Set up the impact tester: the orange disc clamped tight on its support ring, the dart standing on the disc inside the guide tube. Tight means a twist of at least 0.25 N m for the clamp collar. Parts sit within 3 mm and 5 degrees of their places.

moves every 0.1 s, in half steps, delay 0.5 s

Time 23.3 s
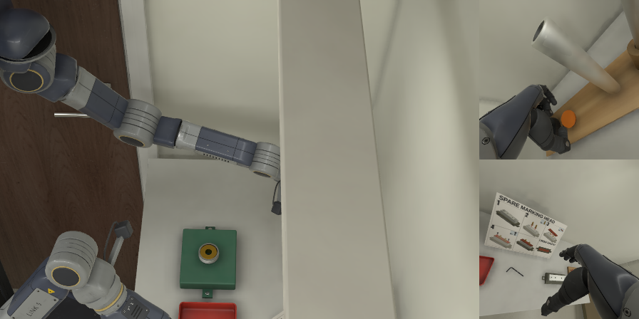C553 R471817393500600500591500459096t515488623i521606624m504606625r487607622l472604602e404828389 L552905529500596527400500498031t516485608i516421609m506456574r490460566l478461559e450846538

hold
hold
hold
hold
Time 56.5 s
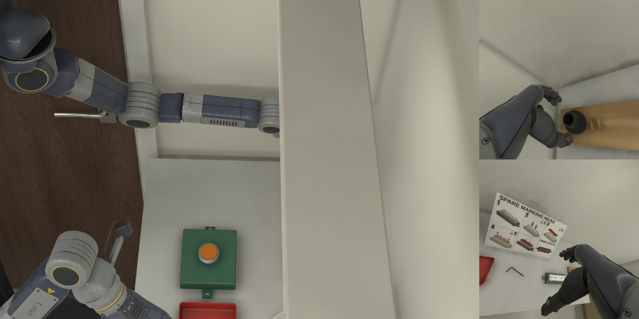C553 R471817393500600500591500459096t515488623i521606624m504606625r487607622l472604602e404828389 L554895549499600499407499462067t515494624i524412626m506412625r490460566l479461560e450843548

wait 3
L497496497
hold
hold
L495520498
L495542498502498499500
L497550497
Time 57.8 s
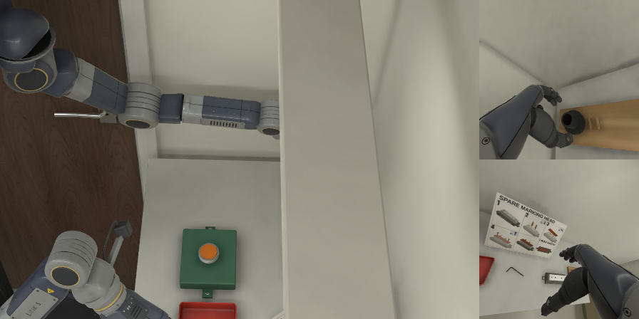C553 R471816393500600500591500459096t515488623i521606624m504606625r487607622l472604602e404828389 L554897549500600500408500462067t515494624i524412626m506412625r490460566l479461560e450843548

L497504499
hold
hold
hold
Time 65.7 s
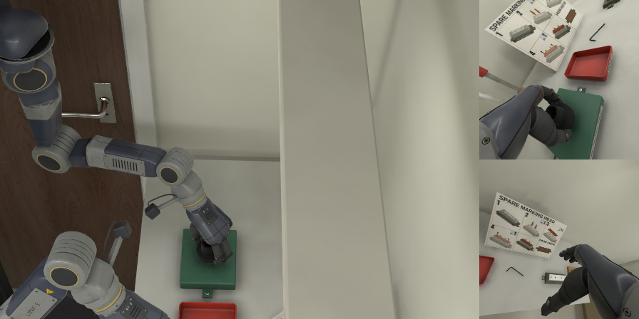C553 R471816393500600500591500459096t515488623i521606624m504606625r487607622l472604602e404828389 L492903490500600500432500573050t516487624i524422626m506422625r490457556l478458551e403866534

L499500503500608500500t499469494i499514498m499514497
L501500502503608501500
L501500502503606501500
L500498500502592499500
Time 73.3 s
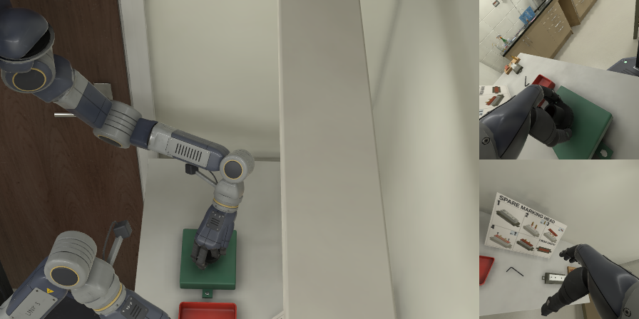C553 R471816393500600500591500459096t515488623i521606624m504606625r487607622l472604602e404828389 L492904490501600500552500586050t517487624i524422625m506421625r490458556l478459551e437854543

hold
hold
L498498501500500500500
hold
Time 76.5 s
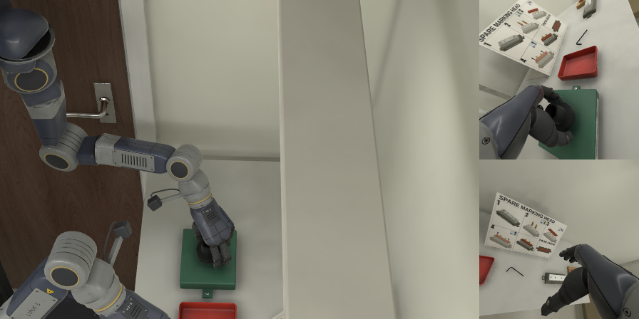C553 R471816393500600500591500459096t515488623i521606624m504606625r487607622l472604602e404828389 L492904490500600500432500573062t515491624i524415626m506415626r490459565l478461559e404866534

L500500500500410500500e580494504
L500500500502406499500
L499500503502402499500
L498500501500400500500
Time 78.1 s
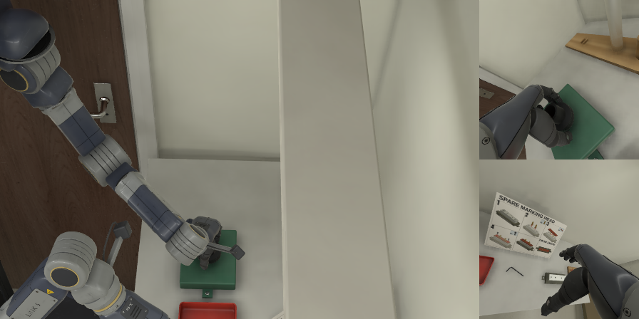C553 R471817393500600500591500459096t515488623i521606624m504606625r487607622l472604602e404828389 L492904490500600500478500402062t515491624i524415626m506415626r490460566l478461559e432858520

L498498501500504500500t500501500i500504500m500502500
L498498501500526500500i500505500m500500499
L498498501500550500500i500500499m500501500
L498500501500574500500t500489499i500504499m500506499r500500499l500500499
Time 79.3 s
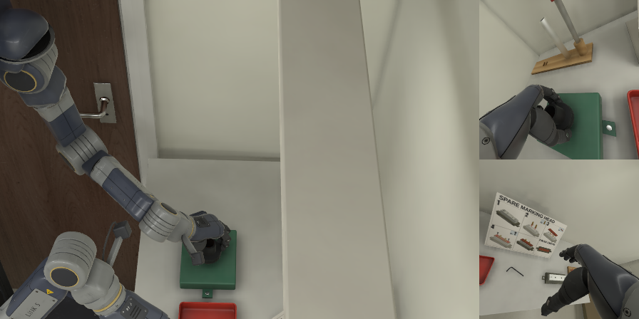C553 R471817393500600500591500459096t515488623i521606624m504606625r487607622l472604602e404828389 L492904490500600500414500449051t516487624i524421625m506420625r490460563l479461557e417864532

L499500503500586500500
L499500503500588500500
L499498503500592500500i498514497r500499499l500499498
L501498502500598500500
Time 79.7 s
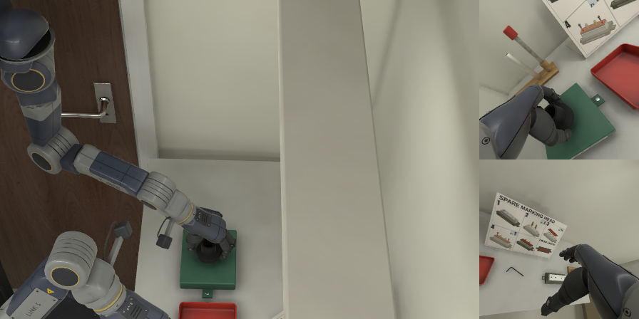C553 R471817393500600500591500459096t515488623i521606624m504606625r487607622l472604602e404828389 L492904490500600500401500515051t516487625i524421625m507421625r490460560l479460554e400866534

L501498502500600500500e597480542
L501498502500600500500i498513498m499514496r499499499
L501498502501600502500
L501498502501600502500
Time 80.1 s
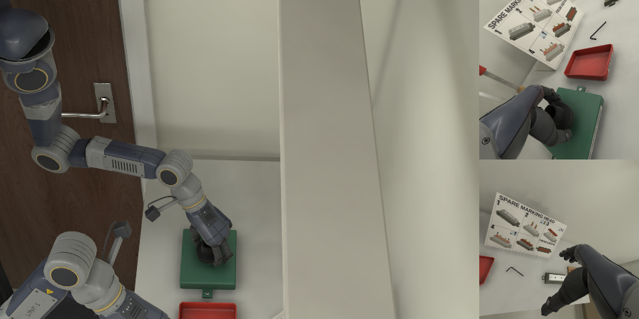C553 R471816393500600500591500459096t515488623i521606624m504606625r487607622l472604602e404828389 L492904490500600501430500572051t516487624i524422625m507421625r490459558l478459552e402866534

L501498502501600502500
L501498502500600500500
L501498502502600499500
L501498502502596499500t498470493i499515497r500499499
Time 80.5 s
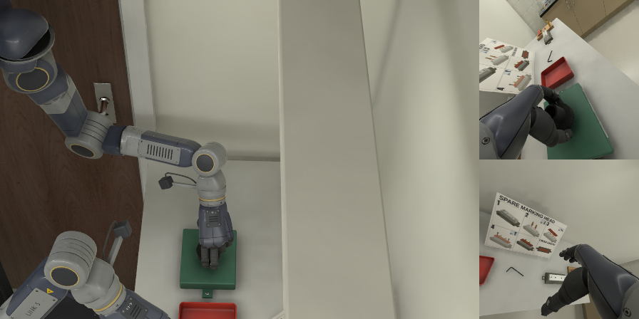C553 R471816393500600500591500459096t515488623i521606624m504606625r487607622l472604602e404828389 L492904490501600500497500600051t517488624i524422625m506422625r490458556l478458551e420862542

L500498500503582501500
L500496500503562501500
L500496500502534499500
Lt497471494i498515498
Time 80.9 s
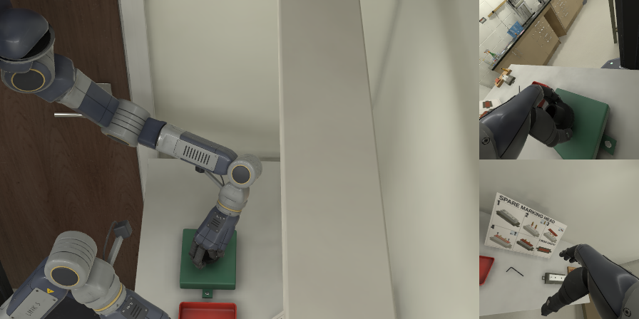C553 R471817393500600500591500459096t515488623i521606624m504606625r487607622l472604602e404828389 L492904490500600499566500575051t518487624i524421625m506421625r490458556l478458551e442852542

hold
hold
L497498499500500500500
hold
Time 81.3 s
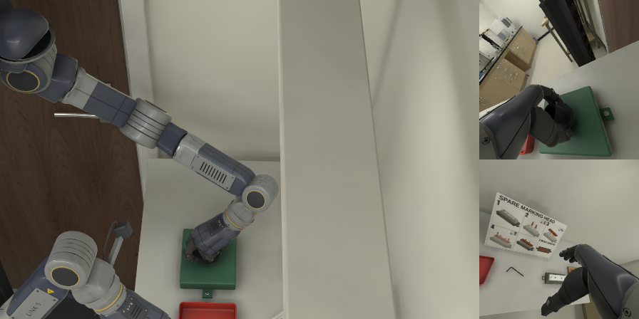C553 R471817393500600500591500459096t515488623i521606624m504606625r487607622l472604602e404828389 L492904490500600500595500530051t517486624i524421625m506421625r490457556l478458551e455842534

hold
hold
L499498498t498476495i499512498m500512497
L501498497502502499500t499491499i500505500m500505499
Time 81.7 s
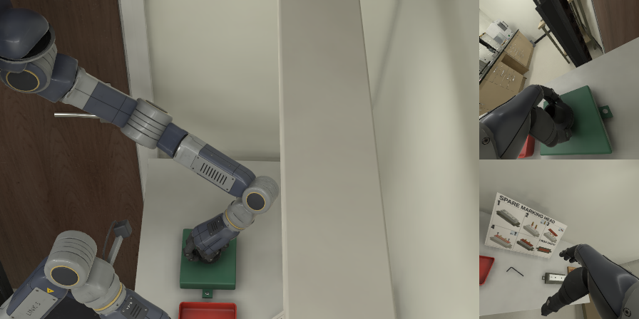C553 R471816393500600500591500459096t515488623i521606624m504606625r487607622l472604602e404828389 L492904490500600500596500528051t516486624i524421625m506420625r490457556l478458551e456841533

Lt500501500i500499500m500499500
L499496498502496499500t500502500i500498500m500498500
L500498500502474499500t499503500i499497500m500497500
L498498501502448499500t499504500i499497500m500496500
L496498502502422499500t499505500i499496500r500501502l500501501
L495500504500402500500t499502500i500497500m500499500r500502506l501502505
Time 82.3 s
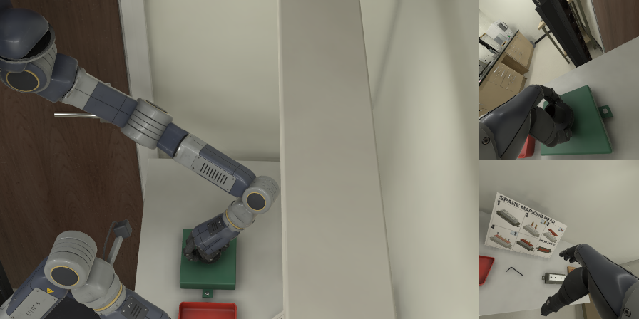C553 R471816393500600500591500459096t515488623i521606624m504606625r487607622l472604602e404828389 L492904490500600499596500528052t517487624i524420625m506420625r490457556l478458551e456841533

L495500504500392500500i501500500r500501505l500501504
L496498502500390500500r500501503l501501506
L497498499500390500500t500499500i500501500r500502503
L497498499500390500500r500502503l501501504
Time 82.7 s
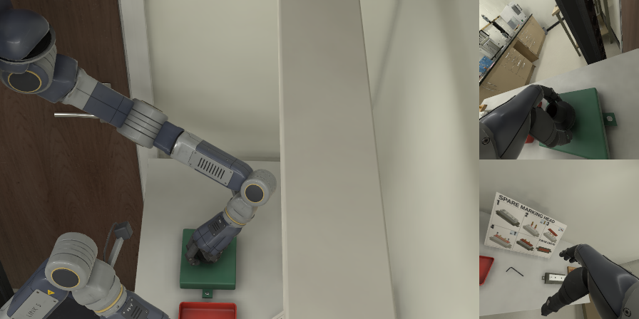C553 R471817392500600500591500459096t515488623i521606624m504606625r487607622l472604602e404828389 L492904489501600500585499553060t516491624i523416625m506416625r490457556l478458551e453844536

L497498499500392500500r500501503l500500502
L497500499500392500500
L497500499501396497500r500499501
L497500499501404497500r500499501
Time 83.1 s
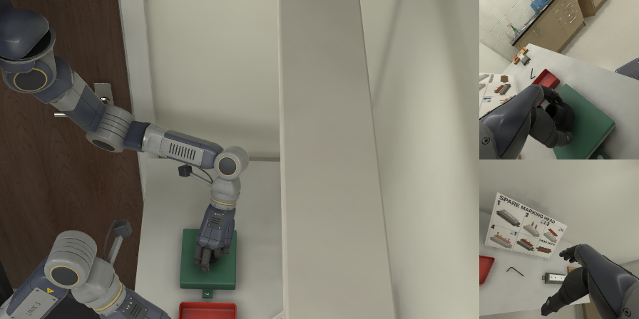C553 R471816393500600500591500459096t515488623i521606624m504606625r487607622l472604602e404828389 L492904490500600500519500598062t515492624i524415625m506415625r490459561l478461557e433857542

L497500499502410499500r500499501
L497500499502414499500
L497500497502416499500
L498502496500414500500
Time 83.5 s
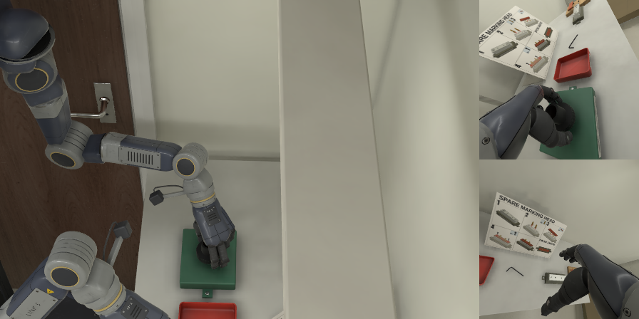C553 R471817393500600500591500459096t515488623i521606624m504606625r487607622l472604602e404828389 L492904490499600500441500581062t515492624i524415625m506415625r490461565l478461559e409865536

L499502498500414500500
L500498500502408499500e584494504
L500498500502400499500
L501500502502394499500
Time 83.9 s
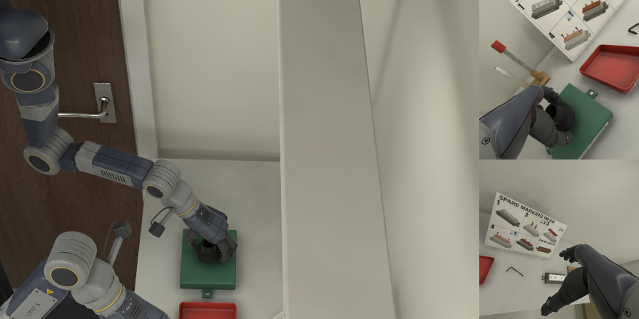C553 R471817393500600500591500459096t515488623i521606624m504606625r487607622l472604602e404828389 L492904490500600500403500525062t515492624i524415625m506415625r490460566l478461559e398866533

L498500501501392502500
L498496501501402502500
L497496499501422502500
L496498500501450502500
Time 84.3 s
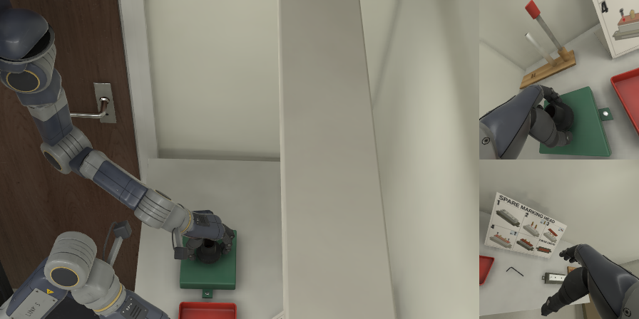C553 R471817393500600500591500459096t515488623i521606624m504606625r487607622l472604602e404828389 L492904490500600499409500458062t515492624i524415625m506415625r490460566l478461559e408866534

L496498500501478502500
hold
hold
hold
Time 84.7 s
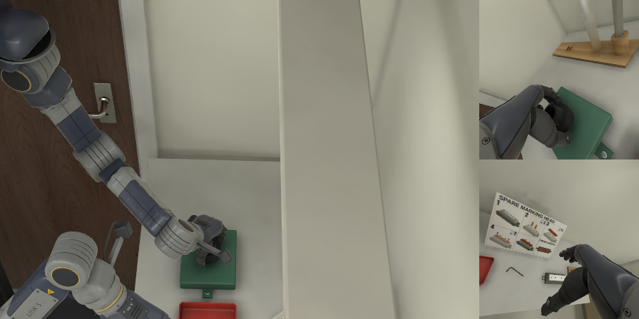C553 R471817393500600500591500459096t515488623i521606624m504606625r487607622l472604602e404828389 L492904490501600500462501407062t515492624i524415625m506415625r490460566l478461559e428860525

Lt500495500i500505500m500505500
hold
Lt500495500i500505500m500505500
L499498503500504500500t499500500i500501500m500499500
L498498501500524500500t500490499i500505500m500505499r500500499l501500499
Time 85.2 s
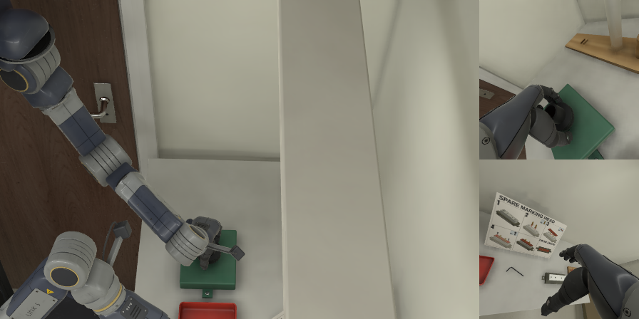C553 R471816393500600500591500459096t515488623i521606624m504606625r487607622l472604602e404828389 L492904490500600501478501403062t515492624i524415625m506415625r490460566l478461559e433858520

L498500501500550500500t501479497i499510499m500510498r500500497l501500497
L498500501498574501500t502470494i499514498m500515496
L499500503498592501500r500500497l501500497
L498500501500598500500t502470494i499515498m500515497r500500497
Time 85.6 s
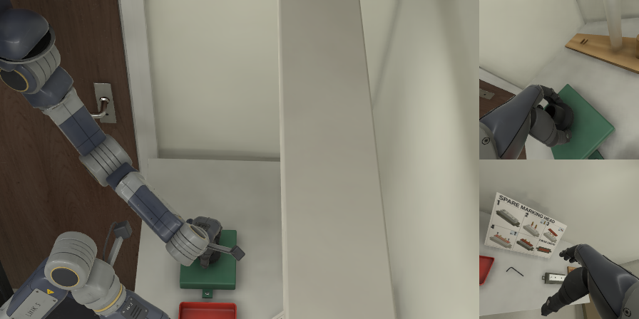C553 R471817393500600500591500459096t515488623i521606624m504606625r487607622l472604602e404828389 L492904490500600501477501403055t515488624i524419625m506419626r490460566l478461559e433858520

L498500501500598500500l500500498
L498500501500596500500t502470493r500500497l500500498
L498500501499592498500
L498500501499588498500r500499497l500499498
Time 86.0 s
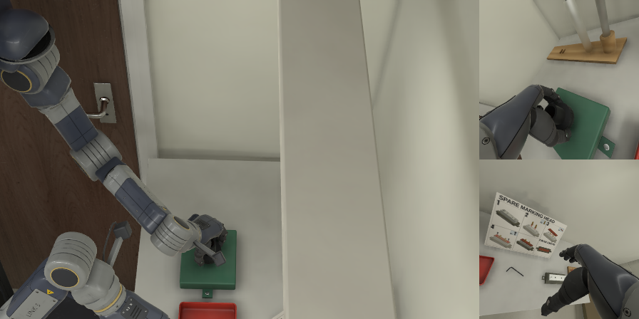C553 R471817393500600500591500459096t515488623i521606624m504606625r487607622l472604602e404828389 L492904490500600500438500421051t515486624i524420625m506420625r490460563l479461557e426861526

L498498501500584500500
L501500502500584500500
L501500502500586500500r500499499l500499498
L500498500500588500500
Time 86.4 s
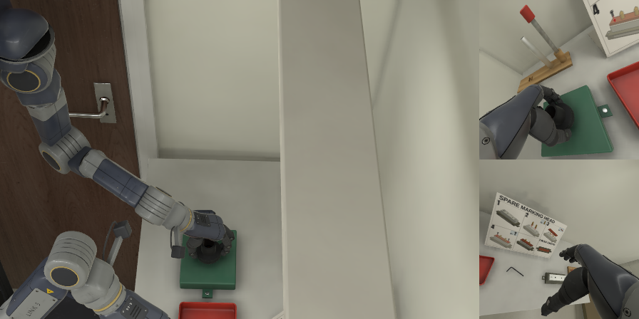C553 R471817393500600500591500459096t515488623i521606624m504606625r487607622l472604602e404828389 L492904490499600500401499483051t516486624i524421625m506420625r490460560l479461554e407866534

L500500500500592500500e562494529
L500500500500598500500t501469493r499499499l500499500
L499500503500600500500
L499500503501600502500
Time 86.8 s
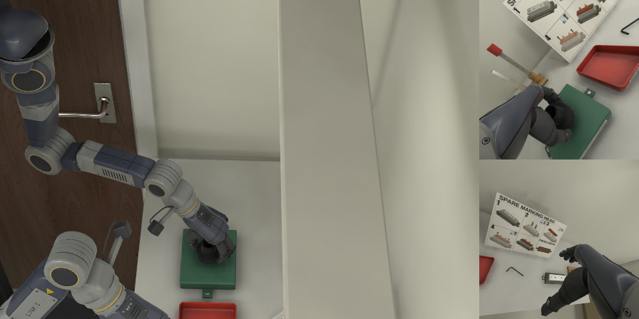C553 R471816393500600500591500459096t515488623i521606624m504606625r487607622l472604602e404828389 L492904490500600500411500545051t516487624i524421625m506421625r490459557l479460552e399866533

L501500502501600502500
L500500500501602502500
L499498503501602502500
L501498502502600499500t498468493r500499499
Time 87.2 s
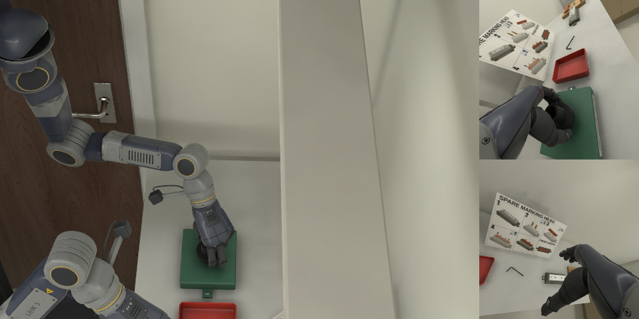C553 R471816393500600500591500459096t515488623i521606624m504606625r487607622l472604602e404828389 L492904490501600500461500592051t517487624i524422625m506422625r490458556l478458551e410865538

L500498500502600499500
L500498500503596501500
L500498500503582501500
L500498500502564499500
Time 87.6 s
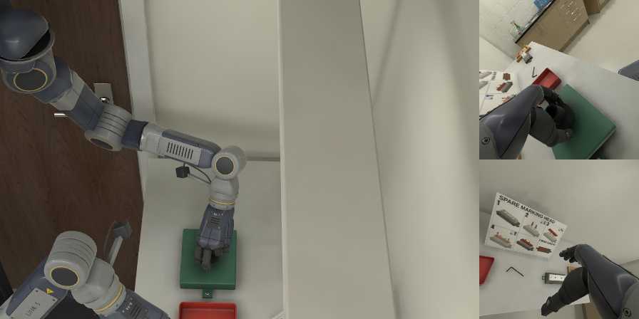C553 R471816393500600500591500459096t515488623i521606624m504606625r487607622l472604602e404828389 L492904490500600500535500594051t518487624i524421625m506421625r490458556l478458551e432857544

L500498500502536499500t497470493
hold
hold
L498498501500500500500
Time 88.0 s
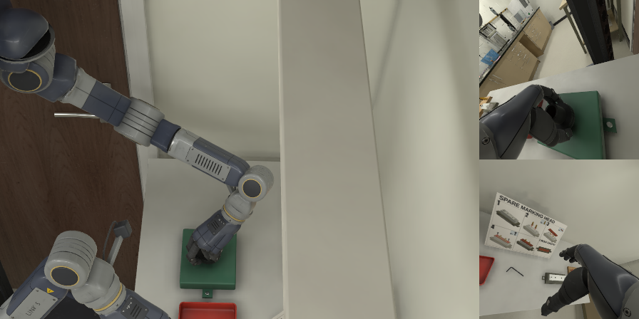C553 R471816393500600500591500459096t515488623i521606624m504606625r487607622l472604602e404828389 L492904490500600500588500548051t517486624i524421626m506421625r490457556l478458551e451845538

hold
hold
hold
L499498498t500476495i498512498m500512497
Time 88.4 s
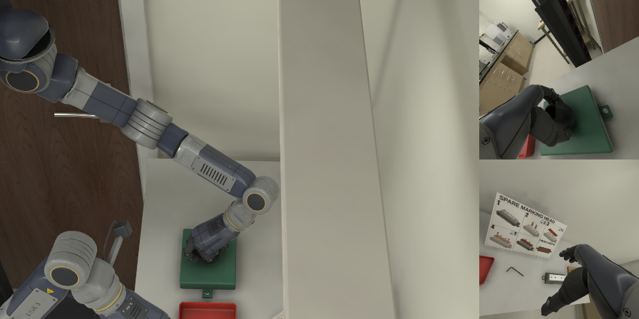C553 R471816393500600500591500459096t515488623i521606624m504606625r487607622l472604602e404828389 L492904490500600500596500527051t516486624i524420626m506420625r490457556l478458551e456841533

Lt500491499i499505500m500505499
L499498498504500498500t500501500i500499500m500499500
L499498498504496498500t500502500i500498500m500498500
L499498498502476499500t499503500i500497500m500497500
L498498501502450499500t499504500i500497500m500496500
L495498504502426499500t499505500i500496500m500497500r500501502l500500502
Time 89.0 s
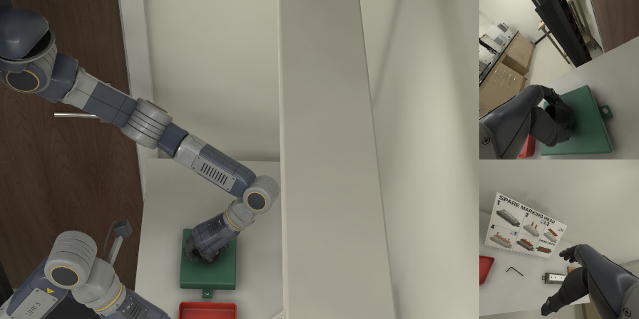C553 R471816393500600500591500459096t515488623i521606624m504606625r487607622l472604602e404828389 L492904490500600499596501528051t515486624i524420625m506420626r490457556l478458551e456841533

L495498504500410500500t500503500i500499500m500499500r500502506l501502505
L496498502500402500500t500501500i499500500r500501504l501504505
L498500501500402500500t500499500r501503504l501502505
L497500499500402500500r500502504l500500503
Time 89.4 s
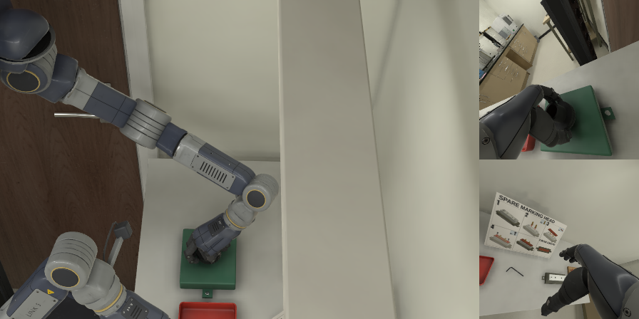C553 R471817392500600500591500459096t515488623i521606624m504606625r487607622l472604602e404828389 L492904489500600500592500540057t515489624i524417626m506417626r490457556l478458551e455842534

L497498499500402500500l500500503
L497498499500402500500r500500502
L497500499499400498500r500499502
L496500502501400497500
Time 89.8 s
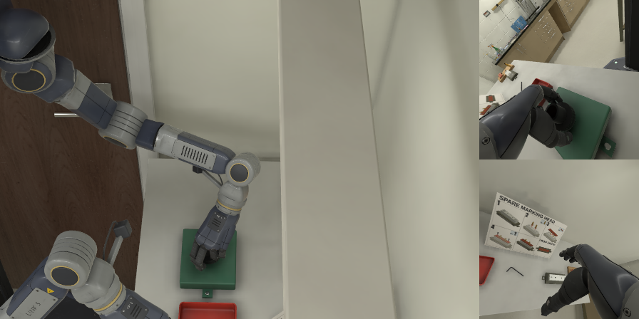C553 R471816393500600500591500459096t515488623i521606624m504606625r487607622l472604602e404828389 L492904490500600500546499589063t515492624i524415626m506415626r490459561l478461556e441853542

L496498502502404499500
L497498499500408500500
L499500498500412500500
L497502499502416499500
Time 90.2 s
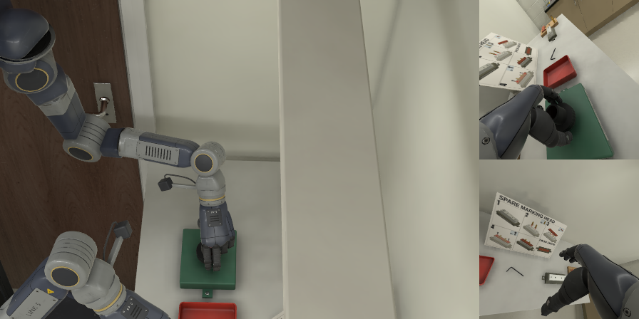C553 R471817393500600500591500459096t515488623i521606624m504606625r487607622l472604602e404828389 L492904490500600500473500596062t515492624i523415626m506415626r490461564l478461559e419863540

L497502497502418499500
L497500497502418499500
L499500498502414499500
L500500500500410500500e581494503
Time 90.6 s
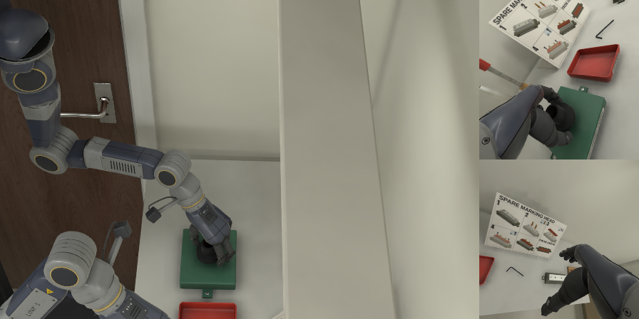C553 R471816393500600500591500459096t515488623i521606624m504606625r487607622l472604602e404828389 L492904490500600500416500554062t515492624i523415626m506415626r490460566l478461559e401866533

L500500500500406500500
L499500503502402499500
L498498501503400501500
L498498501501404502500
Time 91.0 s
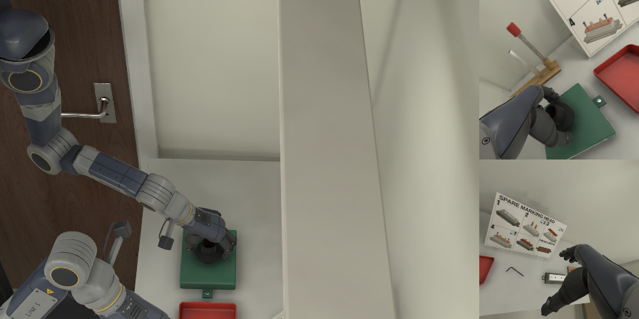C553 R471817393500600500591500459096t515488623i521606624m504606625r487607622l472604602e404828389 L492904490500600500400500493062t515492624i523415626m506415626r490460566l478461559e400866533

L497498499501418502500
L496498500501438502500
L496496502501468502500
hold
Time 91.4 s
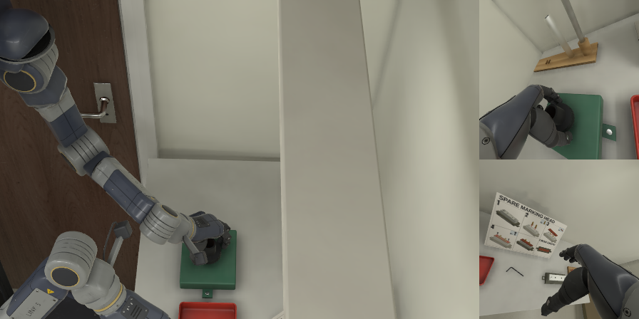C553 R471817393500600500591500459096t515488623i521606624m504606625r487607622l472604602e404828389 L492904490501600500429501429062t515492624i523415626m506415626r490460566l478461559e418864531

L498498501498498501500
L498500501
hold
hold
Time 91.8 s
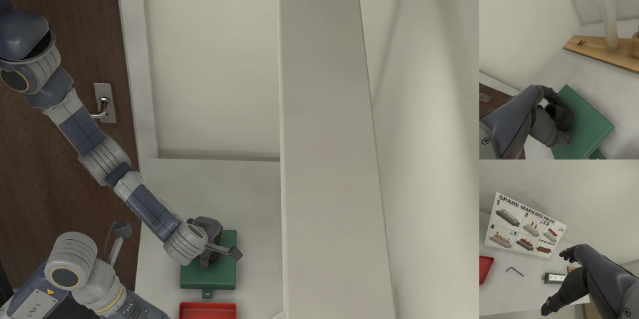C553 R471817393500600500591500459096t515488623i521606624m504606625r487607622l472604602e404828389 L492904489501600501477501403062t515492624i523415626m506415626r490460566l478461559e432858521

Lm500501500
Lt500495500i500504500m500505500
hold
Lt500495500i500504500m500505500
L498498501500506500500t500501500i500505500m500500499
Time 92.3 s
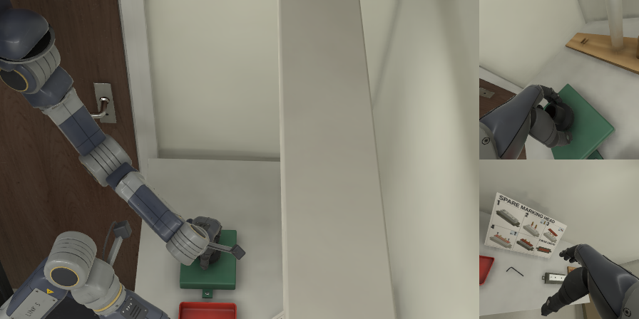C553 R471817393500600500591500459096t515488623i521606624m504606625r487607622l472604602e404828389 L492904489500600500479500402062t515492624i523415626m506415626r490460566l478461559e432858520

L498498501500526500500t500501500
L498500501500550500500t500494499i500502499m500504499
L498500501500574500500t501482498i500507499m500509499r500500498l501499498
L498498501500592500500t502472495i499513498m500514497r500500497
L498498501500598500500t502471494i499514498m500514497r500500497l501499497
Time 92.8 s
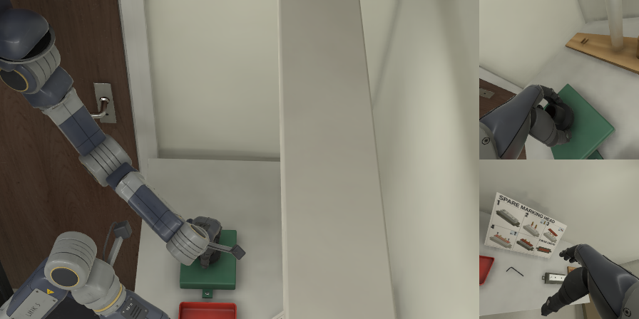C553 R471817393500600500591500459096t515488623i521606624m504606625r487607622l472604602e404828389 L492904490500600500478500402055t515488624i523418626m506418626r490460566l478461559e432858520

L498498501500598500500t502470494i499515498m500515497r500500497
L498498501499596498500i499516498r500500497l500500498
L498498501499592498500r500500497l500500498
L498498501499588498500t501470493r500500497l500500498
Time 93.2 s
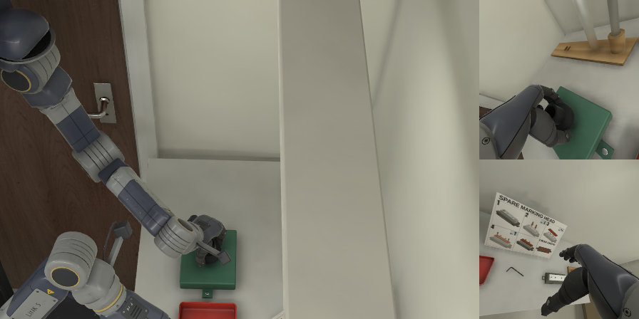C553 R471817393500600500591500459096t515488623i521606624m504606625r487607622l472604602e404828389 L492904490500600500446500416053t515487624i524420625m506419625r490460565l478461559e426861526

L500498500500586500500
L500498500500584500500r500499497l500499498
L498498501499586498500
L498498501500588500500
